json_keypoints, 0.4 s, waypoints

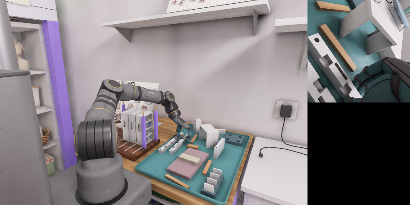R 530 -37 21, -20 4 -98, 6 -100 -5, 15, tips 13 26 105, 20 53 106, 5 52 106. Base. Camera -245 -390 438, 80 54 -26, 55 -83 -2
{"arm": {"points": [554.9, -42.5, 138.3, 529.5, -20.2, 21.9, 531.5, -54.7, 20.0], "thumb": [13.0, 25.5, 104.6], "index": [20.1, 53.2, 105.5], "middle": [5.0, 52.3, 105.8]}, "base": [0.0, 0.0, 0.000]}

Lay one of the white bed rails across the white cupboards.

{"arm": {"points": [540.2, 22.5, 274.9, 511.4, 28.3, 158.2, 518.7, 9.7, 157.2], "thumb": [13.1, 30.8, 103.2], "index": [19.9, 51.5, 105.1], "middle": [4.8, 48.6, 104.5]}}
